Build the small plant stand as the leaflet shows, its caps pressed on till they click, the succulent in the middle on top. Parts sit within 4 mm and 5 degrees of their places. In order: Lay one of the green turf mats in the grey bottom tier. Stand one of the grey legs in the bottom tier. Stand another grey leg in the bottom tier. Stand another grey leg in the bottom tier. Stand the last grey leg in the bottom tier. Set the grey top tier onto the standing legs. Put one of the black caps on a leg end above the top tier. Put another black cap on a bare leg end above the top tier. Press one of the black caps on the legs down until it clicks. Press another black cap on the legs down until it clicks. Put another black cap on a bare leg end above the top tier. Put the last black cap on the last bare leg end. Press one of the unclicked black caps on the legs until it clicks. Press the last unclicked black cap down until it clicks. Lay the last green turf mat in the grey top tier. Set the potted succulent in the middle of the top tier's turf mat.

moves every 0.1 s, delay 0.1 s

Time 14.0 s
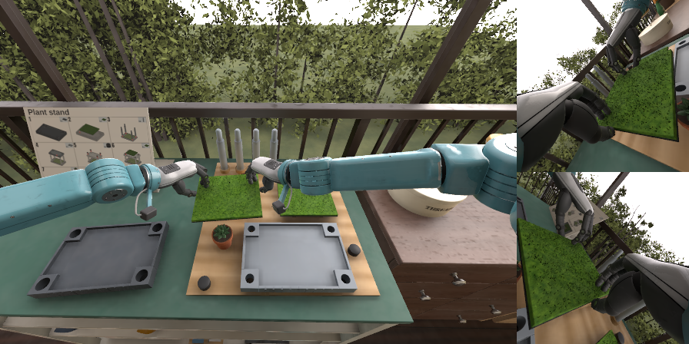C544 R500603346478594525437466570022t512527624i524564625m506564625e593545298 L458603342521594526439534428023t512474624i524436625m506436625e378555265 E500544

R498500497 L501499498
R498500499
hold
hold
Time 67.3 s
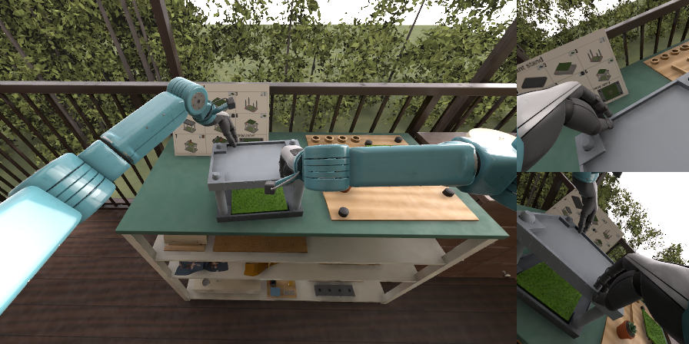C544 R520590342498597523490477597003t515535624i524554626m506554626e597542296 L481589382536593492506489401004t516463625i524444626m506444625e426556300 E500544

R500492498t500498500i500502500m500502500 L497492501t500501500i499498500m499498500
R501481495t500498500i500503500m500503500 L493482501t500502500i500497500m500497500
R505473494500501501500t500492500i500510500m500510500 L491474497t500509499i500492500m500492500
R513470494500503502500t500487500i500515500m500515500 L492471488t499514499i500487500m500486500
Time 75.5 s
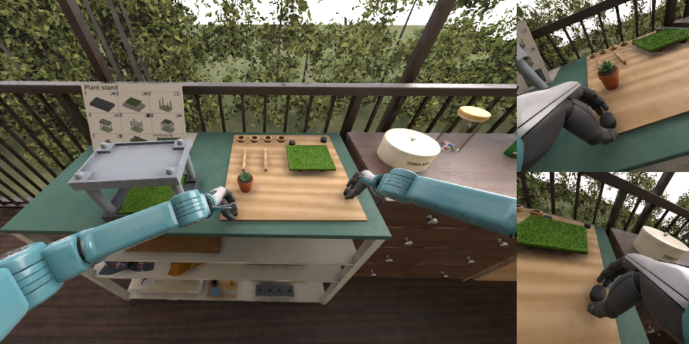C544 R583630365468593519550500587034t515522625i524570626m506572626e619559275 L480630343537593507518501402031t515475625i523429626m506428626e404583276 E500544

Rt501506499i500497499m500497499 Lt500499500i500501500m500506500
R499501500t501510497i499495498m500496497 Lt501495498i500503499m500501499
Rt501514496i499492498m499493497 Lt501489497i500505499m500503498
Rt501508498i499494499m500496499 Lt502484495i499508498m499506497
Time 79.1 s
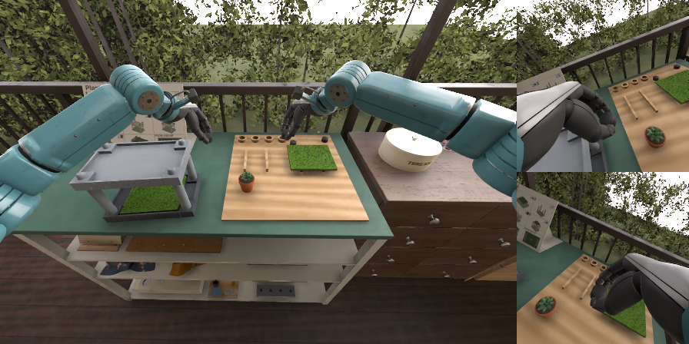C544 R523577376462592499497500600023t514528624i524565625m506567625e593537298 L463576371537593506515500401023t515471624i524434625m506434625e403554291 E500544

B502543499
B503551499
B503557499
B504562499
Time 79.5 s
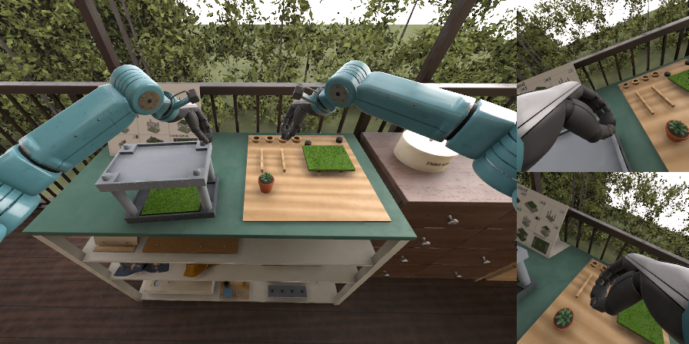C544 R523577376462593499497500600023t514528624i524565625m506567625e592537299 L463576371537593506515500401023t515471624i524434625m506434625e402554291 E500544

B504565499
B504566500
L499500500500501500500 B503565500
L500500500 B503562499
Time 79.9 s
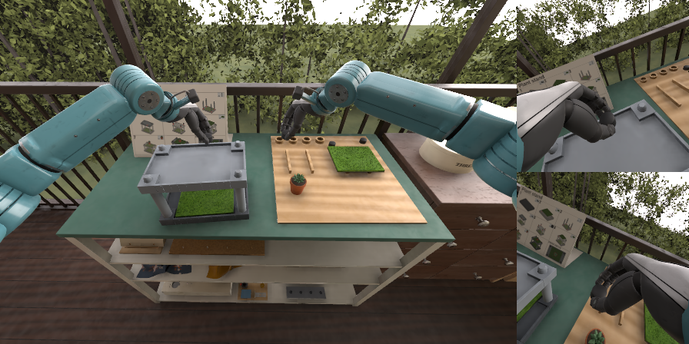C544 R523577376462593499497500600023t514528624i524565625m506567625e592537298 L463576371537593506514500401023t515471624i524434625m506434625e402554291 E500544

B503557499
B503550499
B503542499
B502533500
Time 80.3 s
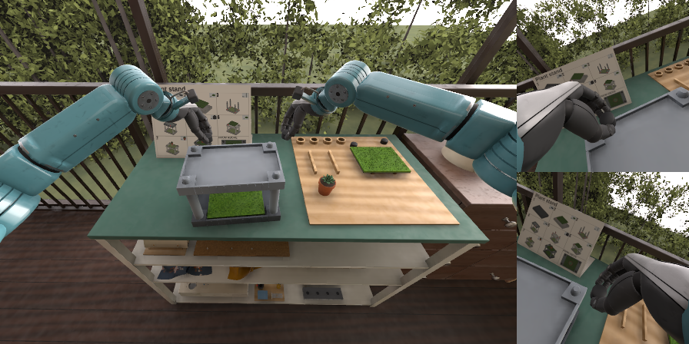C544 R523577376462593499497500600023t514528624i524565625m506567625e593537298 L463576371537593505514500401023t515471624i524434625m506434625e403554291 E500544

B501523500
B501513500
hold
hold
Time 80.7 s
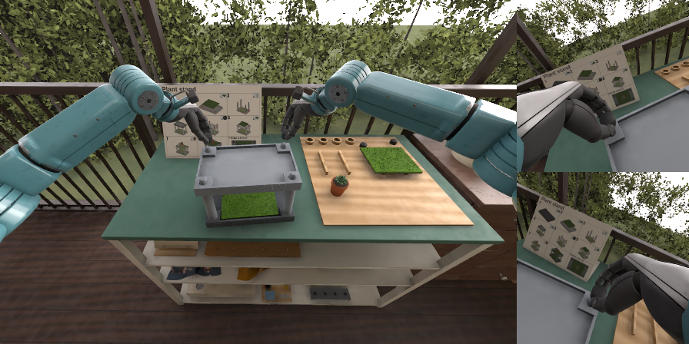C544 R523577376462593499497500600023t514528624i524565625m506567625e592537299 L463576371537593505514500401023t515471624i524434625m506434625e402554291 E500544

hold
Lt502490498i498507498m500504499
hold
hold
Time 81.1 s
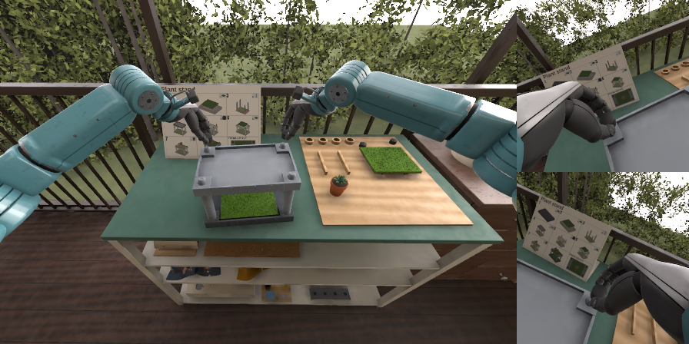C544 R523577376462593499497500600023t514528624i524565625m506567625e592537299 L463576371537593505514500401023t515472624i523434625m506434625e402554291 E500544

hold
R497506500 L498505499
R495511500 L495510499
R495510500 L495510499
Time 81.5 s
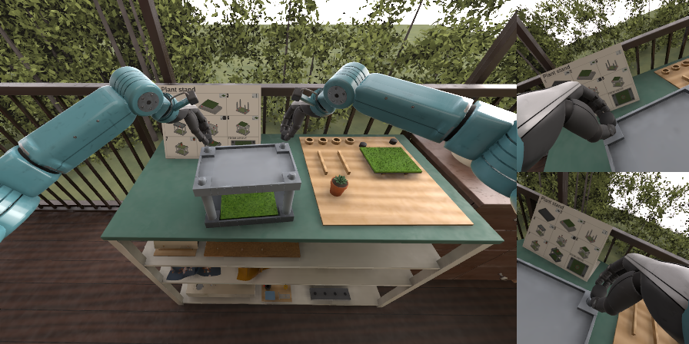C544 R522579376462593499497500600023t514528624i524565625m506567625e591539299 L462579370537593505514500401023t515472624i523434625m506434625e401555290 E500544

R497505500 L497505500
hold
L500501500
hold
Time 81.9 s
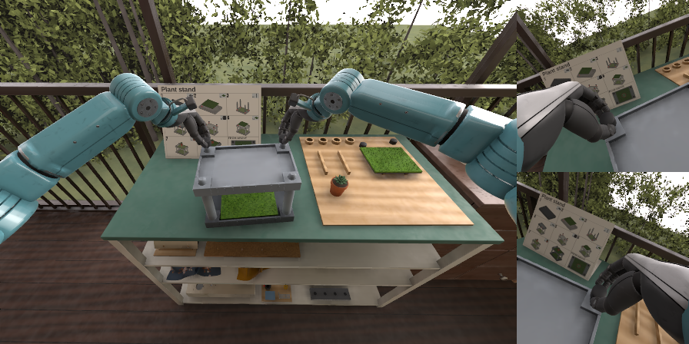C544 R521580376462593499497500600023t514528624i524565625m506567625e591539299 L461580370537593505514500401023t515472624i523434625m506434625e401556289 E500544

hold
Lt500489497m500503499
R500502500499500500500 L500502500
R500506499 L500506500501500500500
R500509499 L500509500
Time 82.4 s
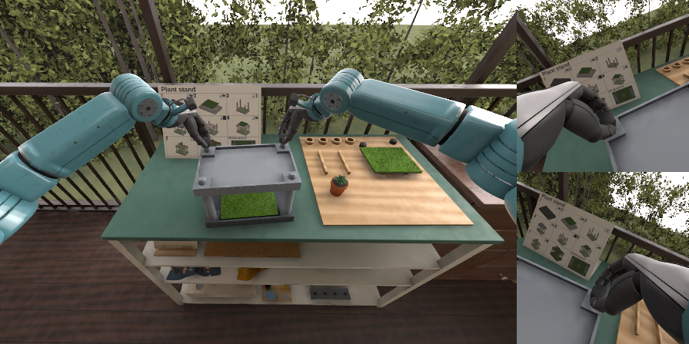C544 R521581376462593498497500600023t514528624i524565625m506567625e591540299 L461580370537593506514500401023t514472624i523434625m506434625e401557289 E500544

R500509500 L500509499
R500509500 L500507500
R500508500 L500508500
R500506500 L500507500
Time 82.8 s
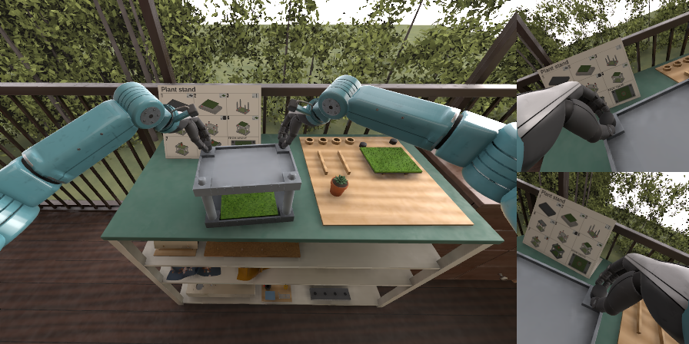C544 R521585376462593498497501600023t514528624i524565625m506567625e591542299 L461584370537593506514501401023t514472624i523434625m506434625e401558288 E500544

hold
hold
Rt501506499i500496499m500498500 L500500500t501492499i500505499m500502500
R500500500t500502500i500499500m500499500 L500499500t500497500i500502500m500501500
Rt500499500i500501500m500501500 Lt500501500i500499500m500499500
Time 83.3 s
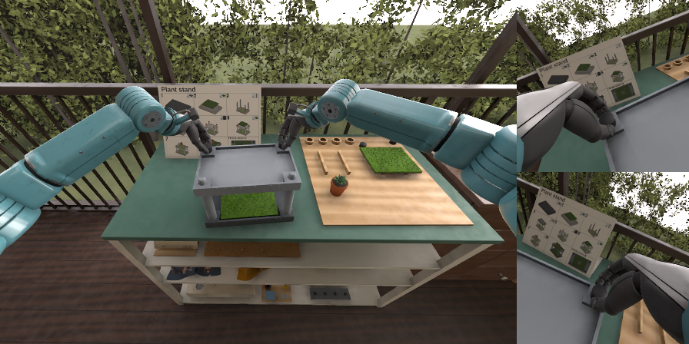C544 R521585376462593498497500600024t514527624i524565625m507567625e591542299 L461585370537593506514501401023t514472625i524434625m506433625e401559288 E500544

R500499500t500499500i500502500m500501500 L500499500i499499500
Rt500498500i500502500m500502500 L500498500t500502500i499498500m500498500
R500498500t500498500i500502500m500503500 L500497500t500502500i500498500m500497500
R499494500500500496500t500495500i500506500m500506500 L501495500499499504500t500506500i500494500m500494500
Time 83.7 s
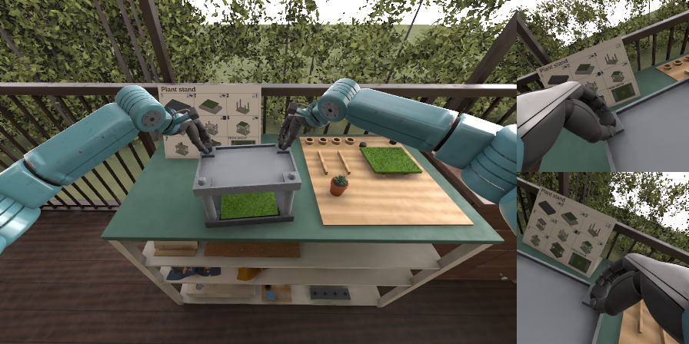C544 R521585376462593498497501600028t514525624i524568626m507569625e591542299 L461585370537593506514501401028t514474625i523431626m506432625e400558288 E500544

R499491500500499492500t501489500i500511500m500511500 L502492500499499508500t501511500i500490500m500490500
R498489499500499490500t501488500i500513500m500511500 L502490500499500510500t501513500i500488500m500488500
R498489497501500490500 L502490498498500510500m500492500
R499491493501500489500 L503493493498500511500i501496500
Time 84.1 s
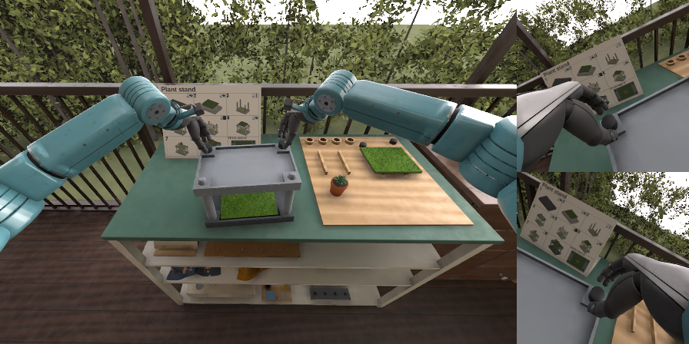C544 R521582376473596498496501600051t515514624i524580626m507581625e587537300 L462581370527596505514501401051t515486625i523420626m506420626e404554292 E500544

R499497488501500488500t500498500 L504497489498500512500
R498499485501500487500 L505499487498500512500
R498500485500500487500e492486502 L505500486498500512500
R498500488500500489500 L504499489498500511500
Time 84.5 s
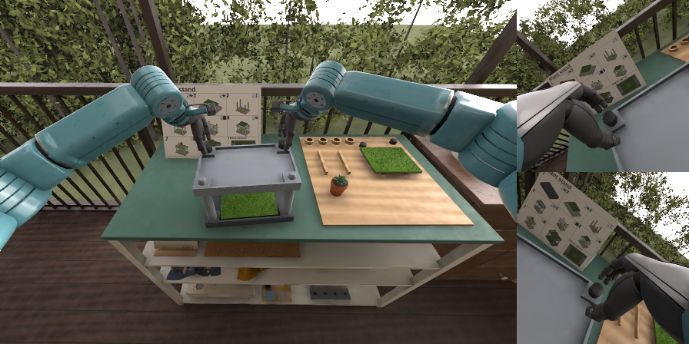C544 R521580371490599500496500600056t515512624i524582626m507582625e585532301 L463580365510599502514501401056t515489625i524418626m506418626e407551294 E500544

R498500491500500492500 L503501491498500508500
R499500495 L501506495499500504500
R500500498500500498500 L501513498
L500516500e498504498
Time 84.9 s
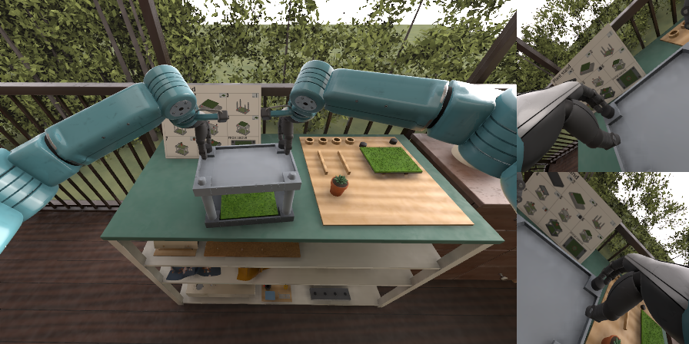C544 R521580367499600500496500600056t515511624i524582626m507582625e583530301 L463581362500600501514501401055t515489625i524418626m506418625e409551295 E500544

L500521500
R500502502 L499521500m500499501
R499504502 L499519499i500499500
R499508502 L499507499
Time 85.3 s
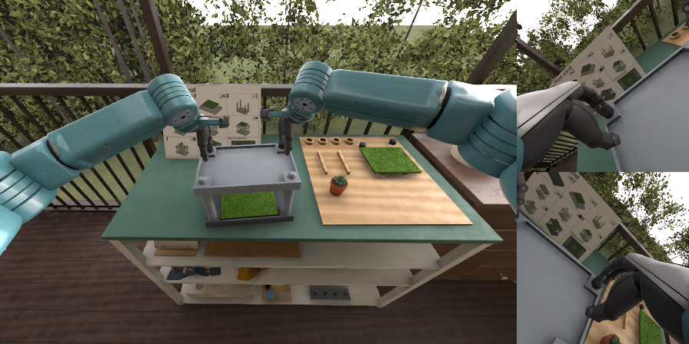C543 R521580368500600500496500600056t515511624i524582626m507582625e583531302 L463582364501600505514505401055t515489625i524418625m506419624e408551296 E500544

R499512502 L499495499m500498502
R500515502 L499493500
R501520499
R502521498 Lm500501500
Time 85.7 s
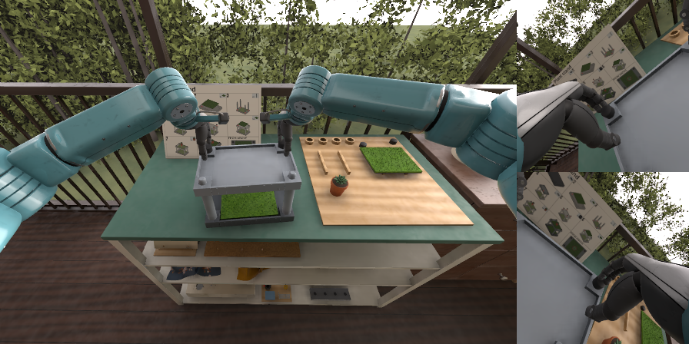C543 R521582368499600503496497600055t515511624i524581625m507581624e583532302 L463580362500600501514501401057t515489625i524417625m506417626e409550296 E500544

R502519499 Lm500501499
R502507500m500502502
R502495499
R501493500
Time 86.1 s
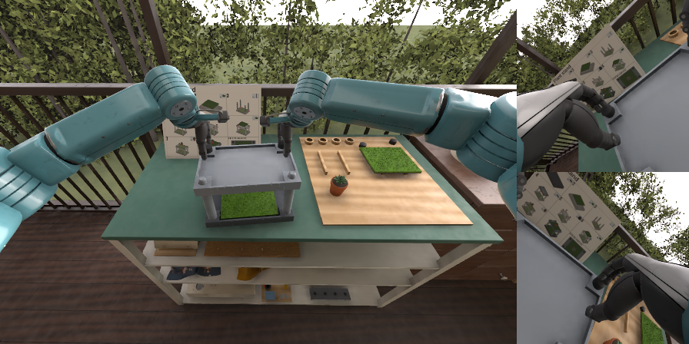C543 R521582368500600503496497600055t515511624i524582625m506582625e584531302 L463580362500600500514500401056t515489625i524417625m506418625e409550296 E500544

hold
Rm500499500
Rm500499499
hold
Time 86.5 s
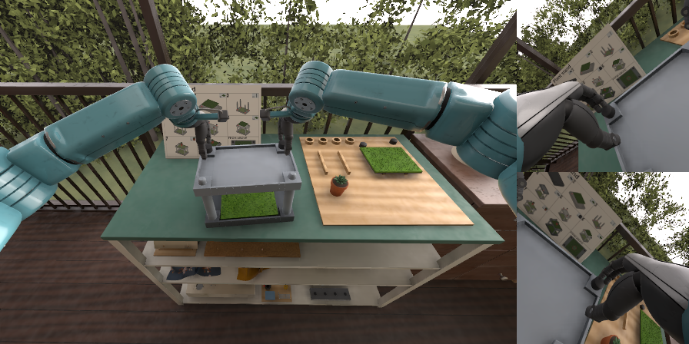C544 R521580367500600500496500600056t515511624i524583626m506583626e583531302 L463580362500600500514500401056t515489625i524417625m506418625e409550296 E500544

hold
R500500510t500503500i500497500m500497500 L498500510t500498500i500503500m500503500
R500501521t500505500i500492500m500491500 L497501520t500492500i500509500m500508500
R499505523i500494500m500495500 L497504522t501495500i500502500m500502500
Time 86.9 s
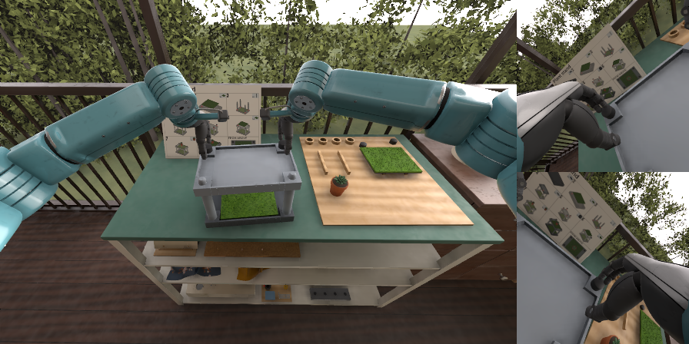C543 R521580372500600500496500600050t515514624i524579626m506579625e580531302 L463580366500600500514500401051t515486625i524421625m506421625e410549297 E500544

R499508517t500504500i500495500m500495500 L498508517t502477496i499511499m500510498
R500511509t500504500i500496500m500497500 L499511509t500498500i500504500m500504500
R500513503t500504500m500497500e497503501 L499513503t500501500i500501500m500502500
R500510500t500504500 L500510501t501485496i499509498m500508498
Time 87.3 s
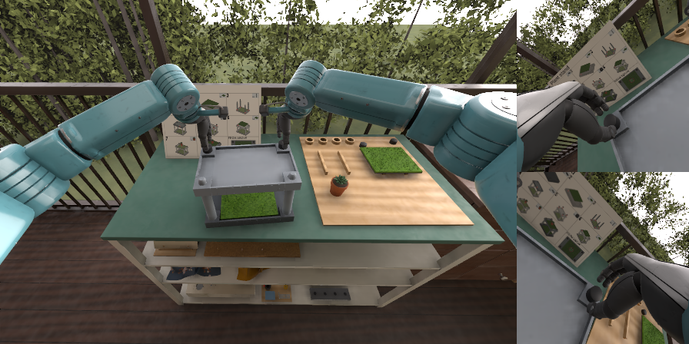C544 R521584376500600500496500600041t515518624i524574626m506574625e577534303 L462584371500600500514500401033t516476624i524428625m506427625e413551297 E500544

Rt501508499i500495499m500496499 L500505500t500501500i500501500m500501500
Rt500501500i500499500m500499500 Lm500499501
Lt499509502i501496501
Rt499498500i500502500 Li500498501
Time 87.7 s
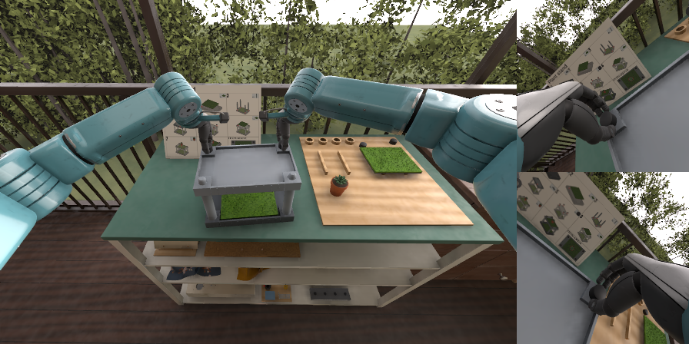C544 R521586376500600500496500600033t516523624i524571625m506571625e577534303 L462586371500600500514500401033t515477624i524429625m506428625e412551297 E500544

Rm500501500 Lt500501500
Rt500504500i500495500m500496500 Lt500494500i500505500m500504500
Ri500496500 Lt500493499i500507499m500505500
Rt500504500i500495500m500495500 Lt500494500m500505500
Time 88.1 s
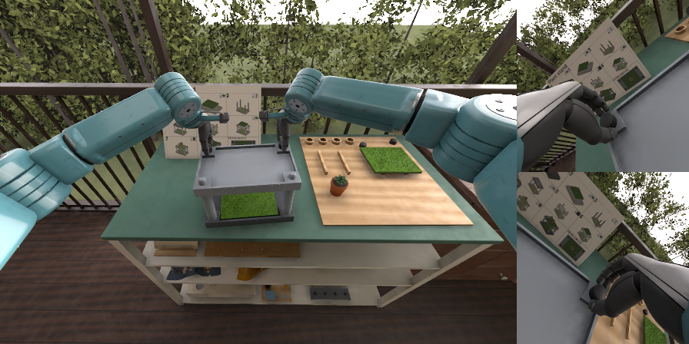C544 R521586376500600500496500600029t515524624i524568625m506569625e577534303 L462586371500600500514500401029t515475625i524431626m506431625e413551297 E500544

Rt500504500i500497500m500497500 Lt500498500i500502500m500501500
Rm500499500 Lt500497500i500501500
Lt500497499
Rt500504499i500498499m500497499 L500499500t500496499i500503500m500502500
R500501500 L500498500
L500496500m500502499
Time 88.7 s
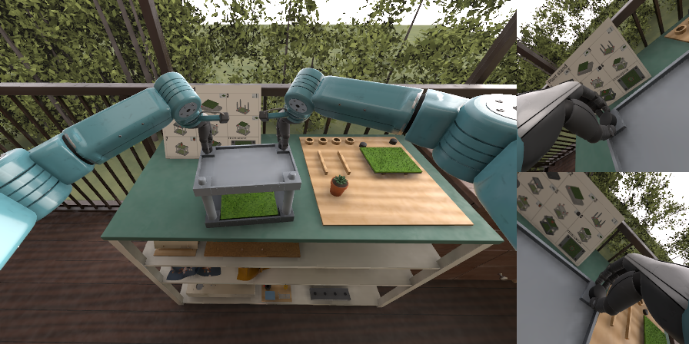C544 R521586376500600500496500600025t515527624i524566625m506567625e577534303 L462586371500600500514500401025t515473624i524433626m506433625e412551297 E500544

L500496500t500496499i499503499m500502499
hold
Lm500501500
hold
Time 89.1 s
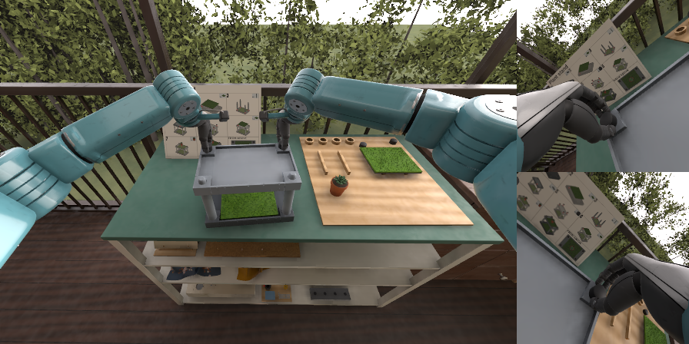C544 R521586376500600500496500600024t515527624i524565625m506567625e577534303 L462585371500600500514500401024t515473624i523434625m506433625e413551297 E500544

hold
R500498500 L500501500
R500496500 L500504500
R500496500
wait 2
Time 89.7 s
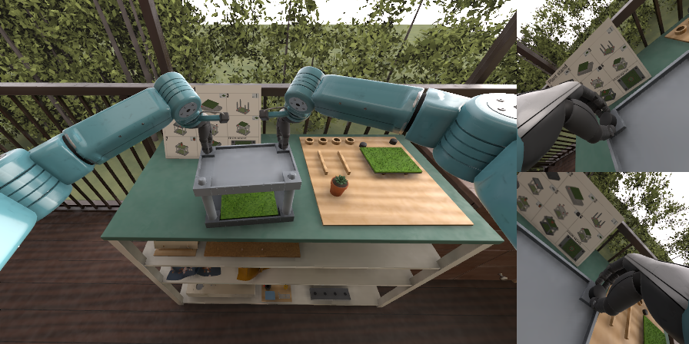C544 R521585376500600500496500600024t515526624i524566625m506567625e577533303 L462586371500600500514500401024t515473624i523434625m506433625e413551297 E500544

hold
Rt500502500i500499500m500499500 L500498500t500498500i500501500
R500496500t499500500i499500500m500499500 L500494500t500501500i500500501m500501500
R501483500t500499500i500501500m500501500 L500482500i500499500m500499500
R503471500500501501500t500498500i500502500m500502500 L500471498t500501500i500498500m500498500
R510476501501506502500t500495500i500505500m500506500 L498471494500501498500t500503500i500496499m500496500
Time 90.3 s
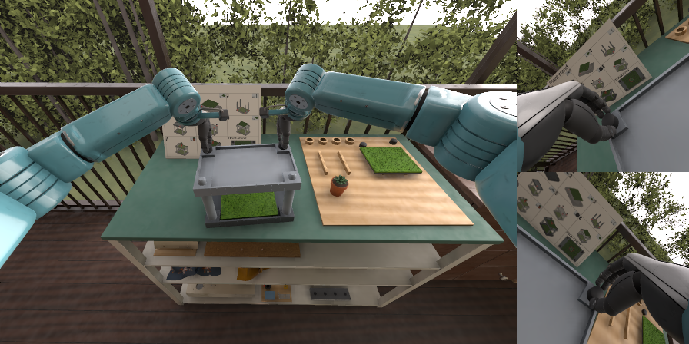C544 R521580376500600500496500600026t515526624i524566625m506567625e578531303 L462581371500600500514500401026t515474624i524433626m506433625e413548297 E500544

R519491503502511503500t500492500i500509500m500509500 L496478490501501495500t500509500i500491500m500491500e486491495
R530509505503518505500 L492487485500502492500
R539524505504523506500 L490493480500503490500i500495500
R543531505504526507500i500502500e521515495 L490497477501503489500
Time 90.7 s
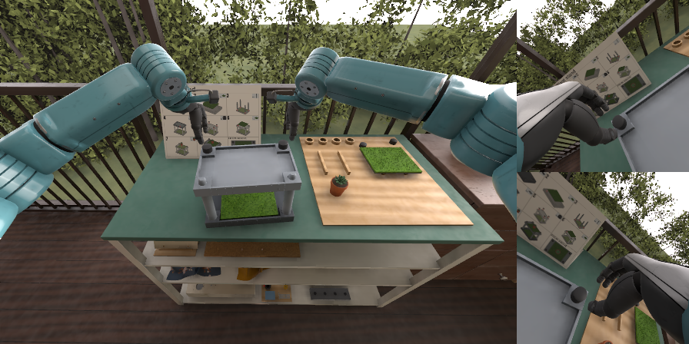C544 R530579378494600504516497599042t515518624i524575625m507576625e585532301 L460572366509600501512500401042t515482624i524425626m506424625e405547294 E500544

R543532506504526507500e519515494 L490497477501502489500
R543531506505526507500e517516494 L490497477500503489500
R543531505505526507500 L490497477500503489500
R542530505505526507500 L490497478500503489500
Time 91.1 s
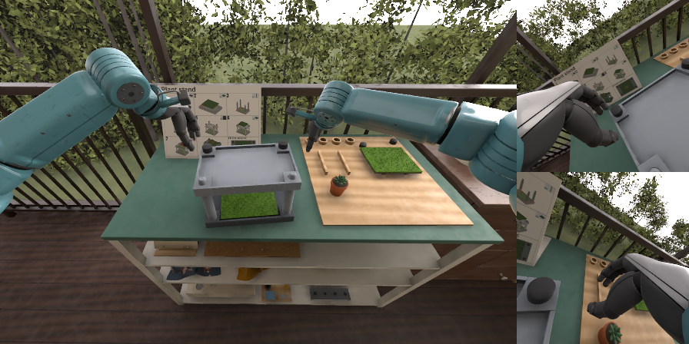C544 R548592381487598514552494585044t515517624i524576625m507576625e592539298 L457571356524597502508500400044t515483624i524424625m506424625e393551285 E500544

R542531506505525506500 L490498478500503489500
R542531506504525506500 L490498478500503490500
R541530505504525507500 L491498478500503490500
R537527504504523506500e500514498 L491498480500502490500
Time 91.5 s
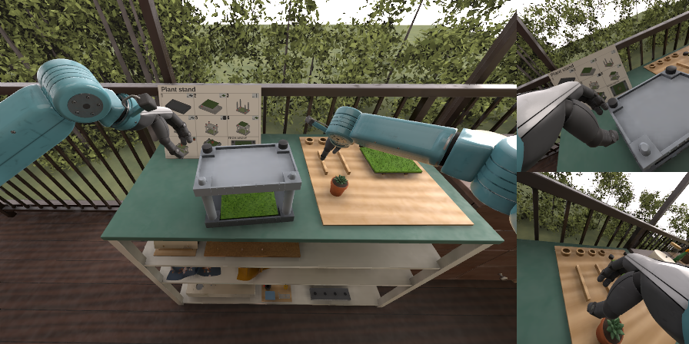C544 R566604383485596525580496560044t515517624i524576625m507576625e595548297 L453569347539592501504500400044t515483624i524424625m506424625e383553274 E500544

R532523504504520505500e498511499 L492498483501502491500
R523517504503515504500 L494498488500502494500
R516512502502510502500 L496499492500501496500
R508506501501505501500 L499499496
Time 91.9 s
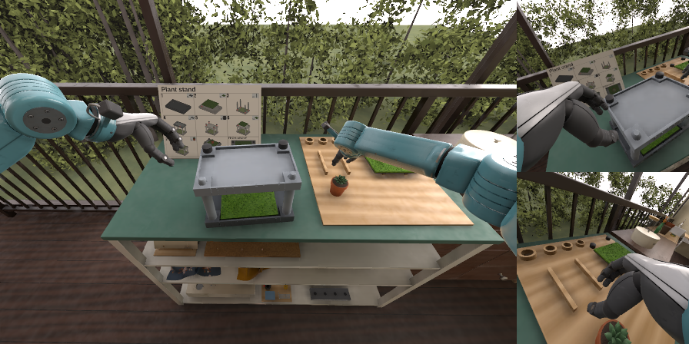C544 R578613385486593534593500537044t515517624i524576625m507576625e594552296 L451568340549587501501500400044t515483624i524424625m506424625e378553266 E500544

hold
hold
hold
B501499500
B505495500
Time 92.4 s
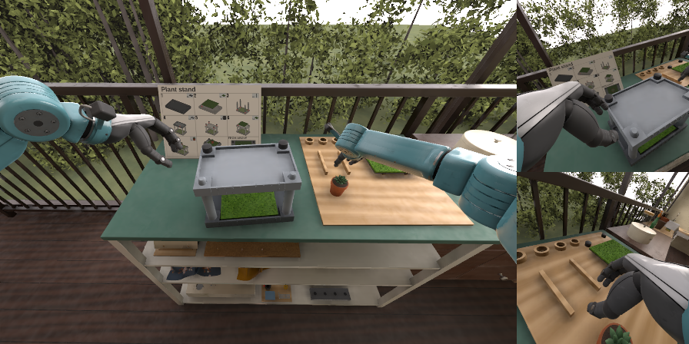C544 R579614385487593535594501535044t515517624i524576625m507576625e594552296 L450568339550587501501501400044t515483624i524424625m506424625e378553266 E500544

B513488500
B522479500
B531471500
R502502502 B538465500
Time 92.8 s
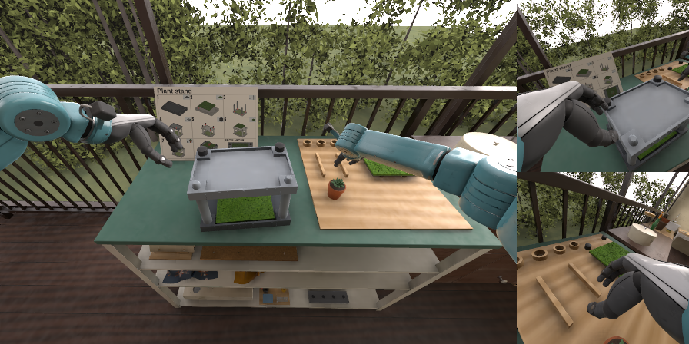C543 R580614386487593535594500535044t515517624i524576625m507576625e596552299 L451568340550587501501501400044t515483624i524424625m506424625e380553268 E500544

B542461500
B545458501
L500500500 B547457501
B546458500
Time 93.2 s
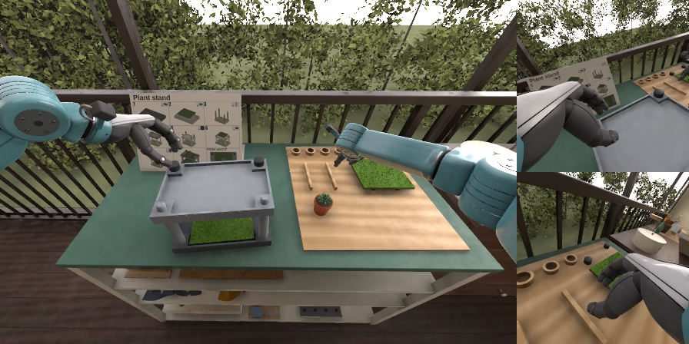C544 R580614386487593535594500535044t515517624i524576625m507576625e596552299 L450568339550587501501501400044t515483624i524424625m506424625e380553269 E500544

B542460500
B538465500
B531471500
B523478500
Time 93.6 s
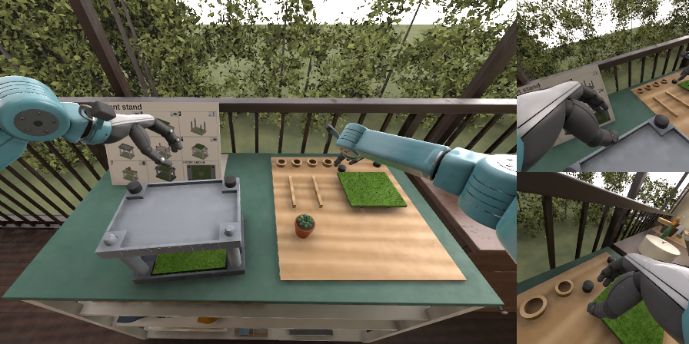C544 R579614386486593535594501535044t515517624i524576625m507576625e595552298 L450568339550587501501500400044t515483624i524424625m506424625e379553267 E500544

B515486500
hold
hold
hold
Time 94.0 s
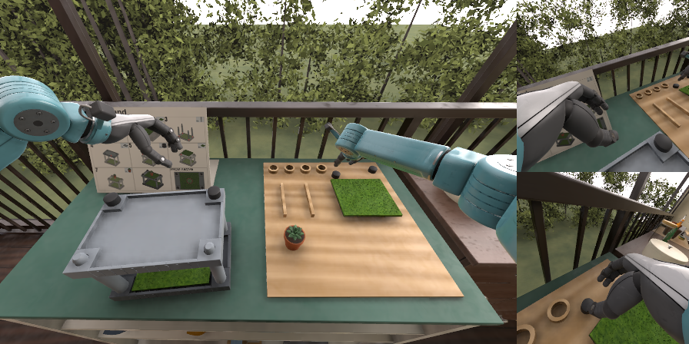C544 R579614385486593534594501535044t515517624i524576625m507576625e593552296 L450568339550587501501500400044t515483624i524424625m506424625e377553265 E500544

hold
hold
hold
hold
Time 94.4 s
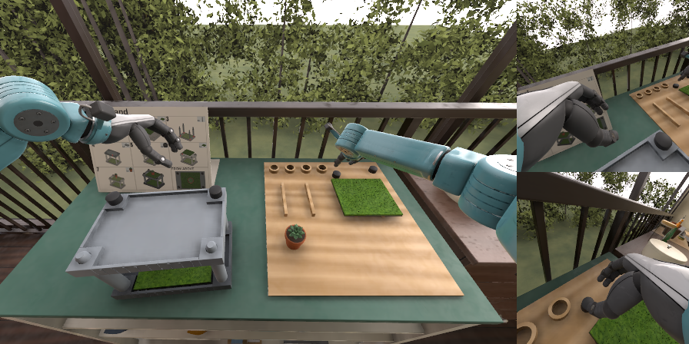C544 R579614386487593535594501535044t515517624i524576625m507576625e593552296 L450568339550587501501500400044t515483624i524424625m506424625e377553266 E500544

R498514501
R496528503
R496531504
R497524504
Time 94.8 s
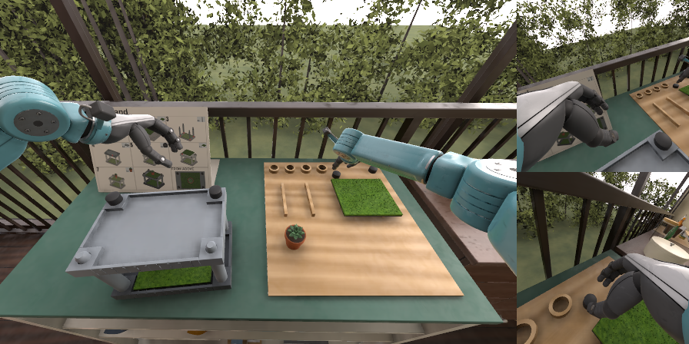C544 R578622386487593534594501535044t515517624i524576625m507576625e589557297 L450568339550587501501500400044t515483624i524424625m506424625e377553266 E500544

R499519502
R500515501
R500510500
R500505500
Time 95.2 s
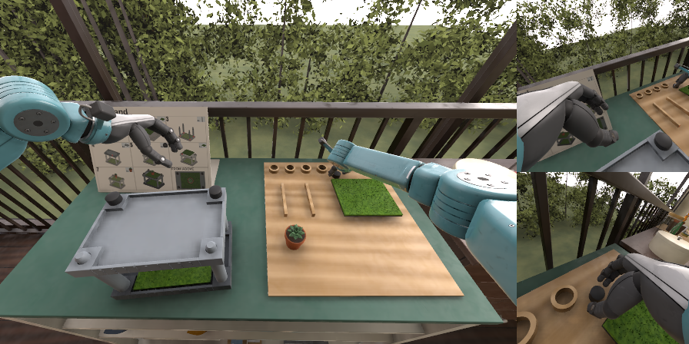C544 R578629387487593534594501535044t515517624i524576625m507576625e585561297 L450568339550587501501501400044t515483624i524424625m506424625e378553266 E500544

hold
hold
hold
Rt500506500i500495500m500494500
Rt500512500i500490500m500489500
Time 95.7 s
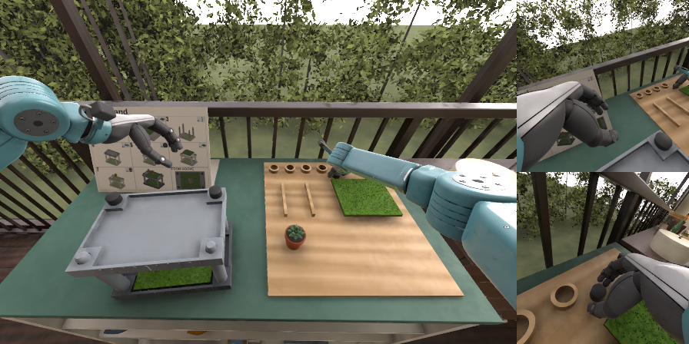C544 R578630387487593535594500535041t515519624i524575625m507575625e585561297 L450568339550587501501501400044t515483624i524424625m506424625e378553266 E500544

Rt500512500i500489500m500488500
Rt500501500i500500501m500499500
Rt501505499i499499500m500498499
Rt501511497i499497499m500496498
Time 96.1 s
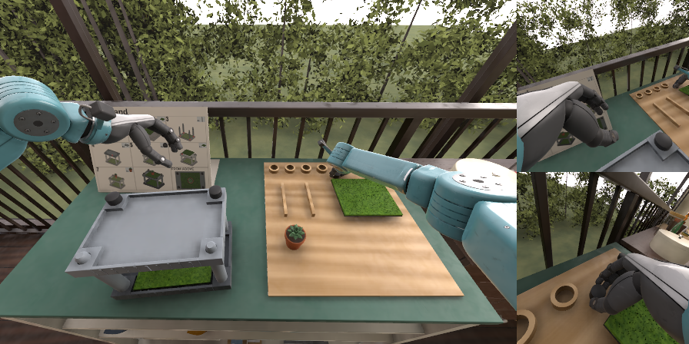C544 R578630387487593535594500535027t515526624i524569626m507568625e585561297 L450568339550587501501501400044t515483624i524424625m506424625e378553266 E500544

Rt501515496i499492498m499492497
hold
Rt501512497
Rm500493498
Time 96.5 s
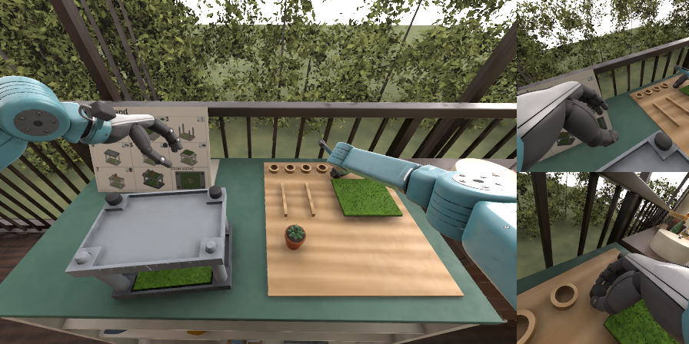C544 R578630387487593535594500535022t515529624i524567625m506566625e585561297 L450568339550587501501501400044t515483624i524424625m506424625e378553266 E500544

hold
hold
R500485500
R499471499500499500500e514482500 L500501501
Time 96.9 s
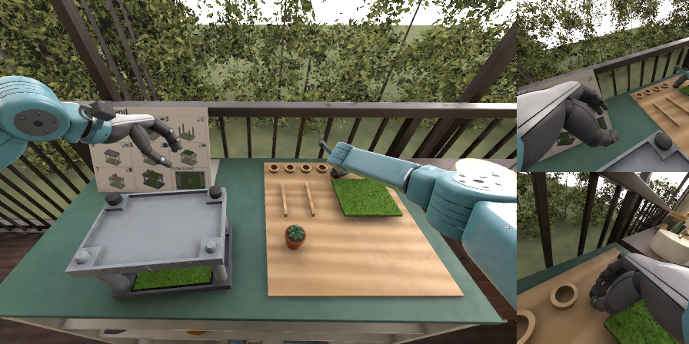C544 R578628387487593535594500535022t515529624i524567625m506566625e586560297 L450568339550587501501500400044t515483624i524424625m506424625e378553266 E500544

R496462493500495500500e526476496 L500505504500497501500
R492462484500489500500e535477490 L501511509500495501500
R486460472500482500500e544476482 L501518515499491502500
R481457464500477500500 L501523520499488503500
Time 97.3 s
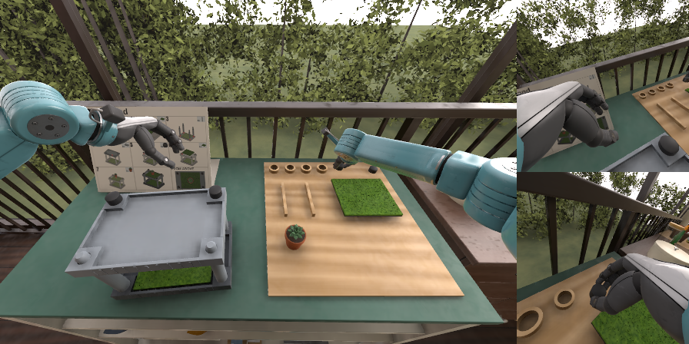C544 R574612381482593533588500548022t515529624i524567625m506566625e600550293 L450573343548587504508500400044t515483624i524424625m506424625e379555268 E500544

R479457459500474500500 L501526522499487504500
R478456459499473500500 L501526524499487504500
R477456459499473500500 L501526524499487504500
R477456459499473501500e526479474 L502526523500487503500
